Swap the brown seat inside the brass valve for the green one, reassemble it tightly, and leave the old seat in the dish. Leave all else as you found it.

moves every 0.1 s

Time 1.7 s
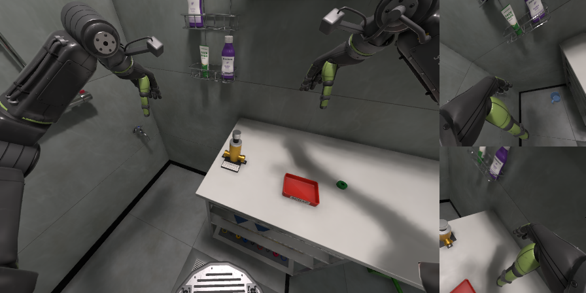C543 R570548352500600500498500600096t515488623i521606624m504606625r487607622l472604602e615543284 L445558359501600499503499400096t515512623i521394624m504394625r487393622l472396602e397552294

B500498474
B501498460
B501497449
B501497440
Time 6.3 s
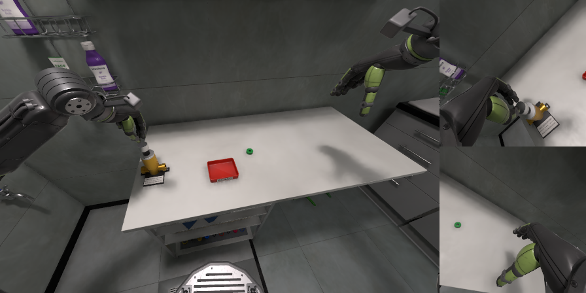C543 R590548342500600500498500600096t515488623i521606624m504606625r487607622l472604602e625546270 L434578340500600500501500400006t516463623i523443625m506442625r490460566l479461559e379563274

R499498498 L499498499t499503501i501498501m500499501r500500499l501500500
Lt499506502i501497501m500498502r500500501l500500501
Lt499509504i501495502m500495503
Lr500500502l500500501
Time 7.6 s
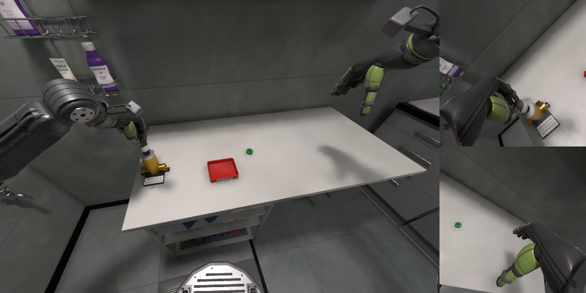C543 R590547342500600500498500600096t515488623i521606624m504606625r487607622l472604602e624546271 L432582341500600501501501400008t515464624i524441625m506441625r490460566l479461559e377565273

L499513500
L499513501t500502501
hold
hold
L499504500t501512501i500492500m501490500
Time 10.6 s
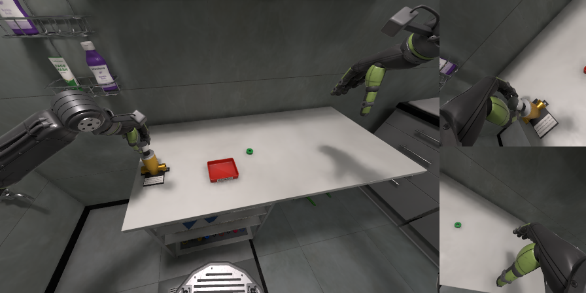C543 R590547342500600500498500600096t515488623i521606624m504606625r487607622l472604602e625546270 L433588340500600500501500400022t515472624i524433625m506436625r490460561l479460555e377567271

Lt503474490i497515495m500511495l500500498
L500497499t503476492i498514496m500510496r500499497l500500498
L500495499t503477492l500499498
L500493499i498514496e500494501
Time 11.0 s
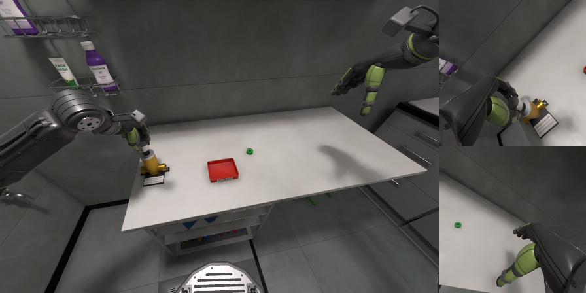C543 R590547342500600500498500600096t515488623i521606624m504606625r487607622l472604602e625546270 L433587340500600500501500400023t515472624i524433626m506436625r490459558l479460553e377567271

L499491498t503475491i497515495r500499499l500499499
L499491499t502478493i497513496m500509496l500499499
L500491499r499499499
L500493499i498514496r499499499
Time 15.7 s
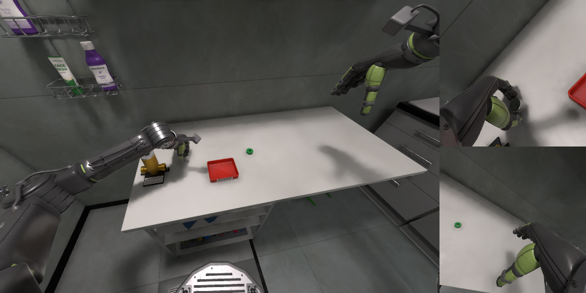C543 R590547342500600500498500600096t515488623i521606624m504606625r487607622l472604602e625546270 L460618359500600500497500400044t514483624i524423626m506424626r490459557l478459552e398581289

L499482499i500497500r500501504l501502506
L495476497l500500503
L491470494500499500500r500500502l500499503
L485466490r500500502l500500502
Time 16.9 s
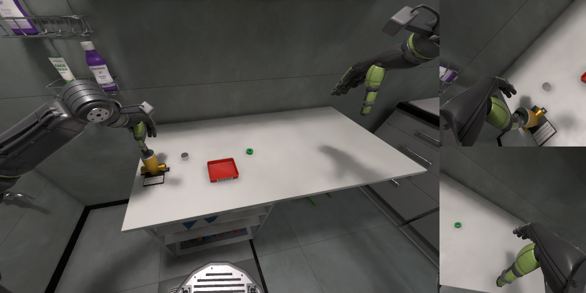C543 R590547342500600500498500600096t515488623i521606624m504606625r487607622l472604602e625546270 L437584343500600500500500400051t515487624i524420626m506420625r490460566l479461560e380565276

L486513489
L493517494500499500500
L498514498
L500507500
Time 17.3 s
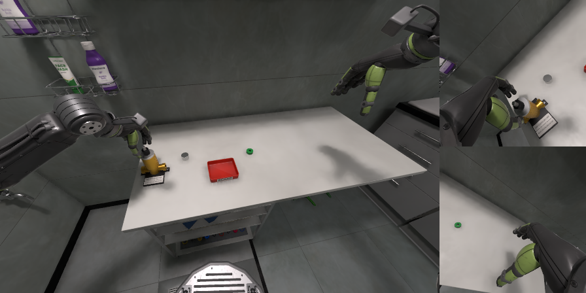C543 R590547342500600500498500600096t515488623i521606624m504606625r487607622l472604602e625546270 L433590340500600500501500400051t515487624i524420626m506420625r490460566l479461560e377567270

L500502499
hold
hold
L499501499t500494500i500506500m500506500
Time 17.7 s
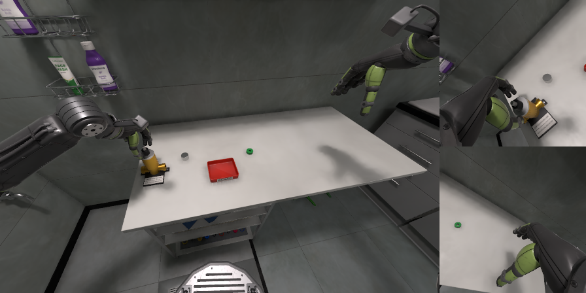C543 R590547342500600500498500600096t515488623i521606624m504606625r487607622l472604602e625546270 L433591340500600500501500400051t515487624i524420626m506420625r490460566l479461560e377567270

L500503499t500488500i500513500m500512500
L500504499t500488500i500513500m500512500
L500504499t500489500i499514500m500513500
Lt500490500i499507500m500506500
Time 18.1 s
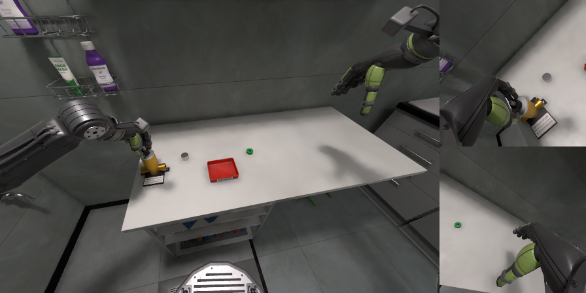C543 R590547342500600500498500600096t515488623i521606624m504606625r487607622l472604602e625546270 L433593340500600500501500400025t515474624i524435626m506434626r490460566l479461560e376568269

Lt500491500i500506500m500506500
Lt500501500i500503499m500501500
Lt501499499i499506498m500502499r500500499l500500499
Lr500500497l500500497
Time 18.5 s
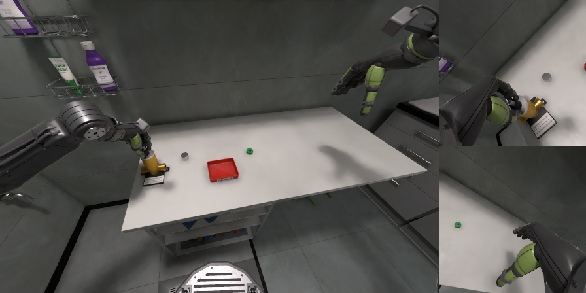C543 R590547342500600500498500600096t515488623i521606624m504606625r487607622l472604602e625546270 L433593340500600500501500400019t515472625i524438626m506438625r490460566l479461560e376568269

Lt501494499i499506499m500504499
L499497499r500500497
L499493499r500499498l501499498
L499487499r500499498
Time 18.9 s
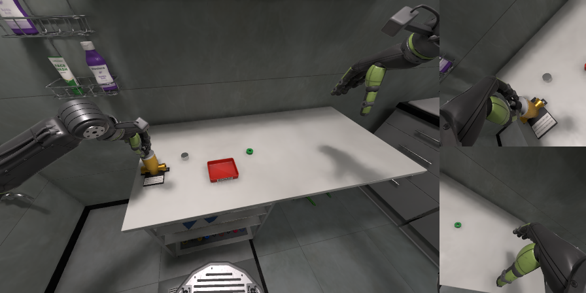C543 R590547342500600500498500600096t515488623i521606624m504606625r487607622l472604602e625546270 L433592340500600500501500400017t515471625i524439626m506440625r490460562l479461557e376567269

L500482499
L500478499
L500477499
L499481499
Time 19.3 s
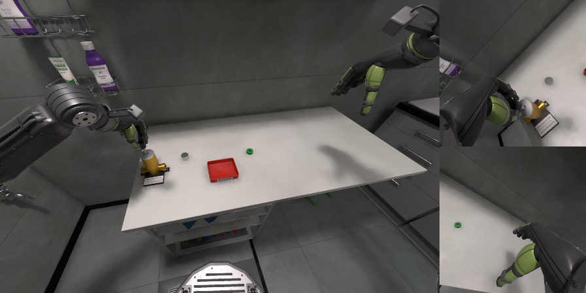C543 R590547342500600500498500600096t515488623i521606624m504606625r487607622l472604602e625546270 L433585340500600500501500400017t515472625i524439626m506440625r490459561l479460556e377565272

L500487500
L502493506
L505499513
L509507522
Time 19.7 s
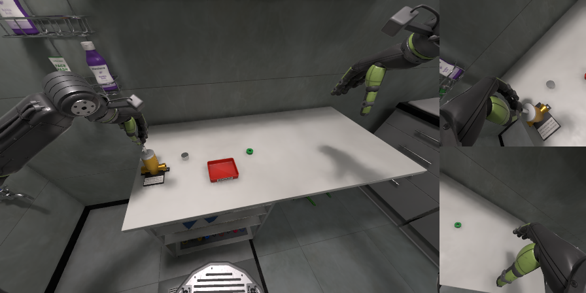C543 R590547342500600500498500600096t515488623i521606624m504606625r487607622l472604602e625546270 L434580343500600500501500400017t515472625i524439626m506440625r490459561l479460555e380564276

L511513530
L511523531
L511532529e514511514
L510536527
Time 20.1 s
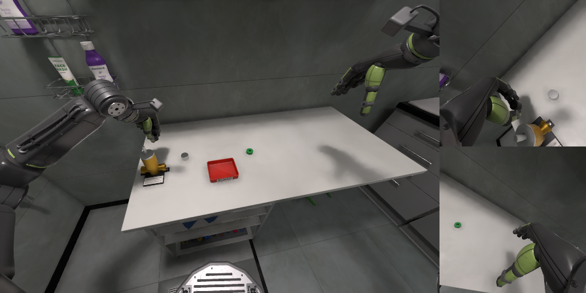C543 R590547342500600500498500600096t515488623i521606624m504606625r487607622l472604602e625546270 L439590356500600499501499400017t515472625i524439626m506440625r490459561l479460555e386568283

L510538526
L510540526
L509540525
L507538519
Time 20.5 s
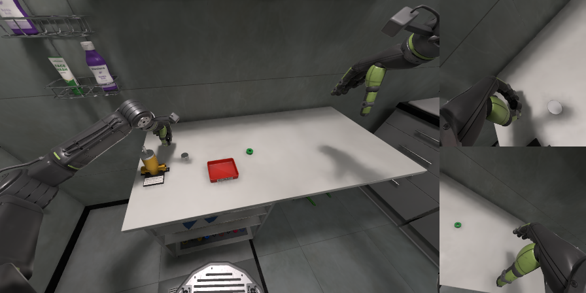C543 R590547342500600500498500600096t515488623i521606624m504606625r487607622l472604602e625546270 L443608368500600499501499400017t515472625i524439626m506440625r490459561l479460555e393576288

L505535513
L502527507
L500519502
L500511499
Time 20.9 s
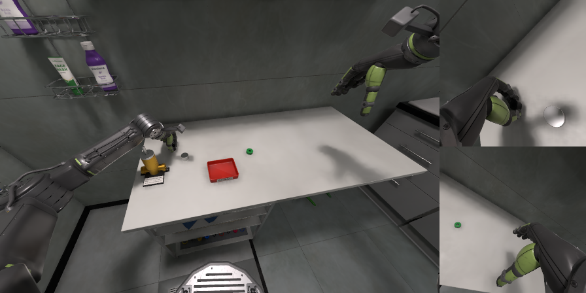C543 R590547342500600500498500600096t515488623i521606624m504606625r487607622l472604602e625546269 L444619372500600500501500400017t515472625i524439626m506440625r490459561l479460555e397581289

L500506499
hold
hold
hold
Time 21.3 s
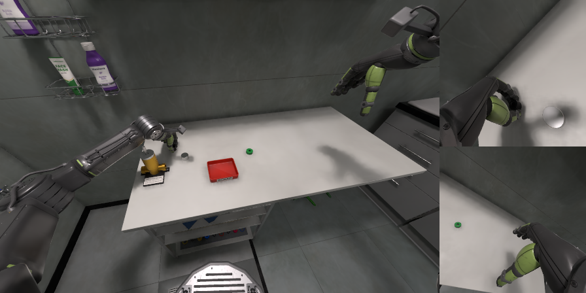C543 R590547342500600500498500600096t515488623i521606624m504606625r487607622l472604602e624546270 L445620373500600501501501400017t515472625i524440626m506441625r490459561l479460555e397581289

L499502498499502500500t500497500i500502500m500501500
L499499498500504500500t500499500i500499500m500499500
L499499498500504500500t500502500i500498500m500498500
L499498498t500504500i500496500m500496500
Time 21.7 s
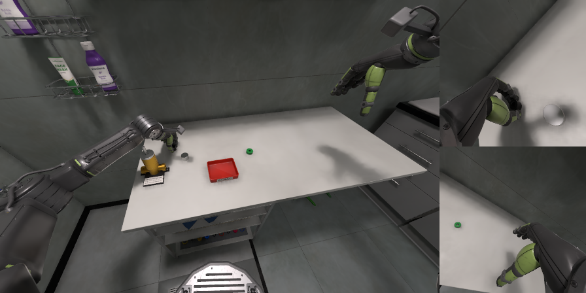C543 R590547342500600500498500600096t515488623i521606624m504606625r487607622l472604602e625546270 L445620372500600500497500400019t515473625i524438626m506439625r490459561l479460555e396581288

L499493499500501500500t500510499i500487499m500488500r500500501l500500501
L499487499t500520499i499477499m500478500r500500502l500500502e498491502
L499484498t500519499i500476499m500476500r500501503l500501503
L498482495i500485500m500484500r500501503
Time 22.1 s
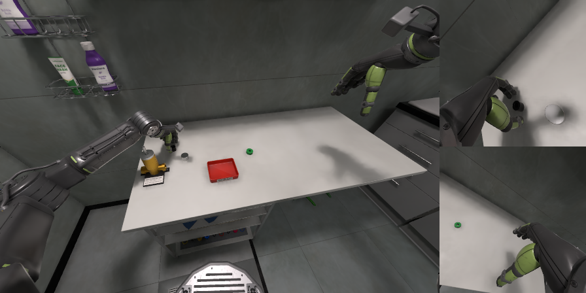C543 R590547342500600500498500600096t515488623i521606624m504606625r487607622l472604602e625546270 L445616372500600500496500400057t515490624i523417626m506419625r490459563l479460557e395578289

L496474490500499500500t500505500r500500502
L494465485i500499500r500500502l500500501
L492461481500499500500
L491458478
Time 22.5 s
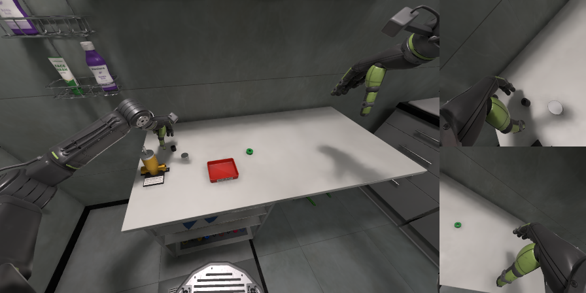C543 R590547342500600500498500600096t515488623i521606624m504606625r487607622l472604602e625546269 L443605367500600500497500400069t515495624i524411626m506412625r490460565l479461559e391573287

L491458476500499500500
L491459475
L490466472499499500500
L488475469
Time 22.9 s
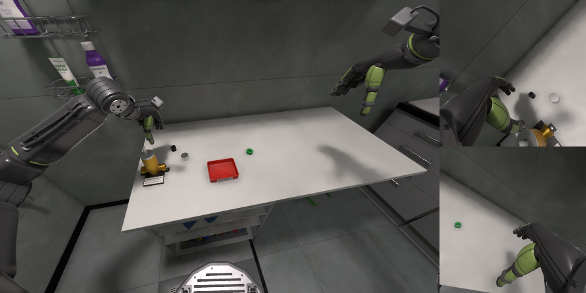C543 R590547342500600500498500600096t515488623i521606624m504606625r487607622l472604602e625546270 L439586355500600500499500400069t515495624i524411626m506412625r490460566l479461559e386567283

L488490466499499500500e481493478
L488506467500499500500e481498474
L490520474e483503474
L494528482499499499500
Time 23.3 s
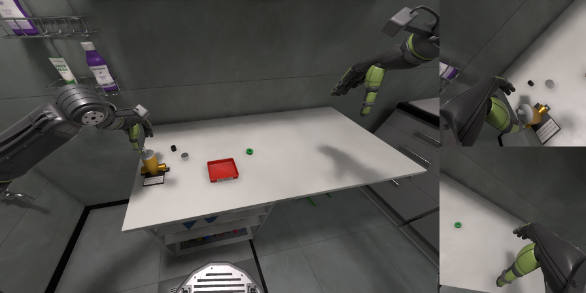C543 R590547342500600500498500600096t515488623i521606624m504606625r487607622l472604602e625546270 L434587342500600501500501400069t515495624i524411626m506412625r490460566l479461559e378566272

L497526491
L499517497
L500508499
L500502499
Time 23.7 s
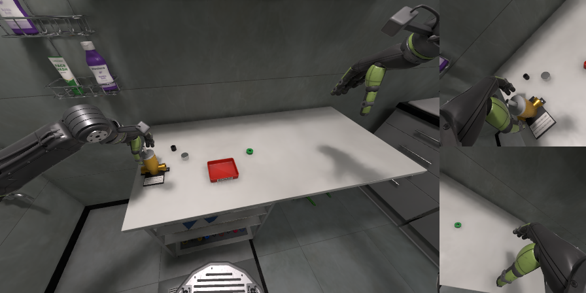C543 R590547342500600500498500600096t515488623i521606624m504606625r487607622l472604602e625546270 L433595340500600500501500400069t515495624i524411626m506412625r490460566l479461559e376568268

hold
hold
L500500499t500488500i500511500m500512500
L500502499
Lt500489500i500511500m500512500
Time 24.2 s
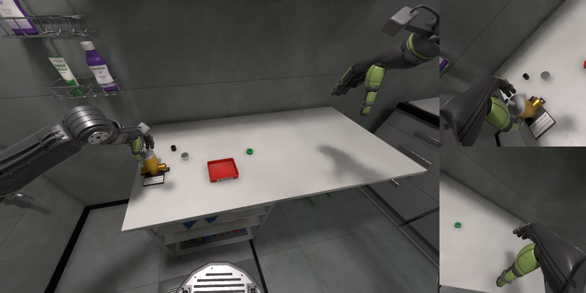C543 R590547342500600500498500600096t515488623i521606624m504606625r487607622l472604602e625546270 L433596340500600500501500400052t515487625i524420626m506421625r490460566l479461559e376568268

Lt500490500i500512500m500512500
L499499499t500491500i500508500m500505500
Lt501501500i500501500m500501500
Lt501495499i499502499m500502499r500500499
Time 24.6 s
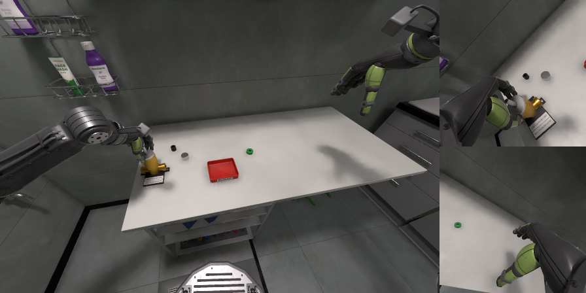C543 R590547342500600500498500600096t515488623i521606624m504606625r487607622l472604602e625546270 L433596340500600500501500400043t514483625i524425626m506426626r490460566l479461559e376568268

L500499499t502489498i499505499m500505498r500500497l500500497
L500497499t501486497i499507498m500507497l501500497
L500493499r500500497
L500485499t501485497i499510498m500509498r500500497l501499498
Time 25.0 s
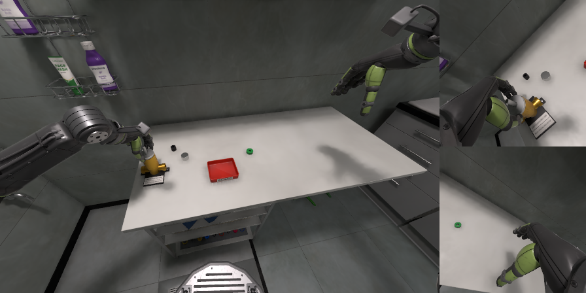C543 R590547342500600500498500600096t515488623i521606624m504606625r487607622l472604602e625546270 L433595340500600500501500400041t515482624i524425625m506427625r490460563l479461556e376568268

L500478499l500500498
L500474499i499509499r500500497l500500498
L500473500t500485498m500508498r500500497l500500498
L500478500
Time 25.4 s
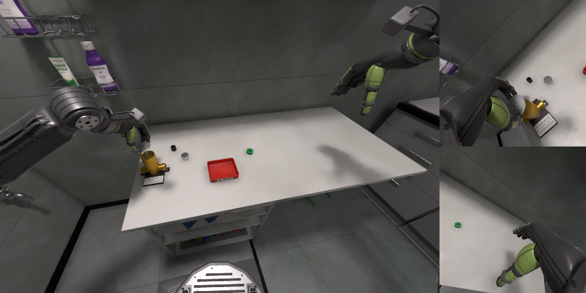C543 R590547342500600500498500600096t515488623i521606624m504606625r487607622l472604602e625546270 L433585340500600500501500400041t515482624i524426625m506427625r490460559l479460554e377565271

L500485500r500499498l500499498
L504492504
L510497508
L517504515t502484497r499499499l500499499
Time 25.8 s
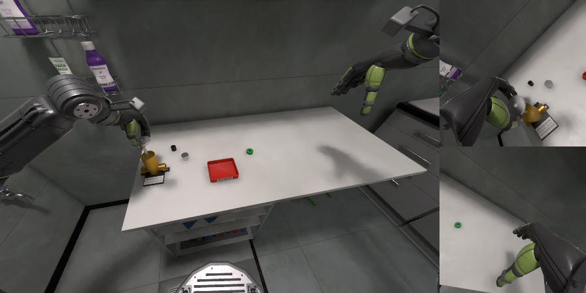C543 R590547342500600500498500600096t515488623i521606624m504606625r487607622l472604602e625546270 L435581342501600499501499400041t514483624i524427625m507428625r491459558l479459552e380564275

L522512521
L524523522
L524530521r500499499
L522535520
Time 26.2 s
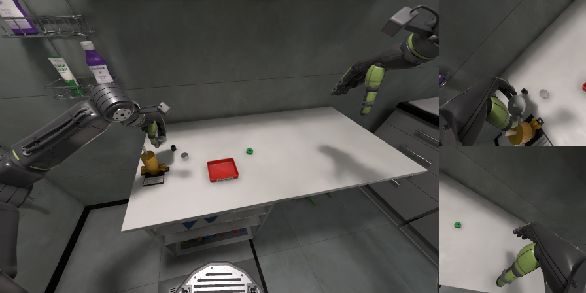C543 R590547342500600500498500600096t515488623i521606624m504606625r487607622l472604602e625546270 L445591352500600499501499400041t515483624i524426626m507428625r490458557l478458551e388569284

L521537519501500500500
L520535518e516514511
L518531516
L513523512
